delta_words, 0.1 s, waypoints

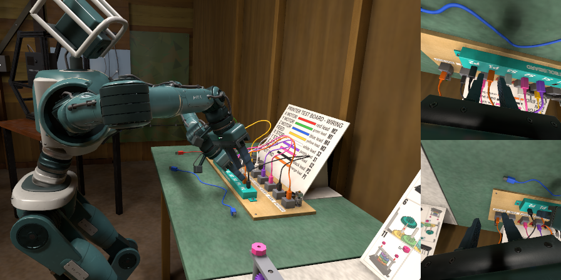R 102 295 855, 48 88 6, -53 23 81, 44. L 112 396 1045, 69 70 17, -24 1 97, 30. Base. Camera 467, 1 25 97, 100 -3 0

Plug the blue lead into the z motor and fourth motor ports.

R left 4 down 13 away 3 tipnear 8 ccw 6 tipleft 5 L left 14 up 13 away 1 tipaway 0 open 14
